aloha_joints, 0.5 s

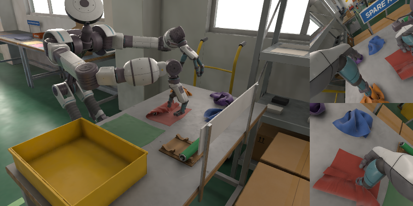R joints 112 15 -75 64 68 -90 48, 879 16 891, -45 1 -89, 89 -3 -45, 40, tips 21 27 153, 30 87 155, 6 88 154. L joints 111 52 -65 102 59 -85 50, 823 263 1042, -1 0 -100, -100 -7 1, 119, tips 22 14 152, 30 -130 154, 6 -130 154. Torso joints 370. Base. Camera 1516 -961 1465, -56 71 -42, 78 62 1
[1.945, 0.905, -1.130, 1.786, 1.025, -1.475, 0.866, 1.00, 0.022, 0.014, 0.152, 0.030, -0.130, 0.154, 0.006, -0.130, 0.154, 1.948, 0.263, -1.308, 1.124, 1.181, -1.572, 0.843, 0.33, 0.021, 0.027, 0.153, 0.030, 0.087, 0.155, 0.006, 0.088, 0.154, 0.370, 0.000, 0.000, 0.000]

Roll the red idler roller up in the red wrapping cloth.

[1.945, 0.905, -1.130, 1.786, 1.025, -1.475, 0.866, 1.00, 0.022, 0.014, 0.152, 0.030, -0.130, 0.154, 0.006, -0.130, 0.154, 1.948, 0.268, -1.309, 1.133, 1.154, -1.544, 0.849, 0.34, 0.022, 0.027, 0.153, 0.029, 0.089, 0.155, 0.006, 0.089, 0.155, 0.370, 0.000, 0.000, 0.000]
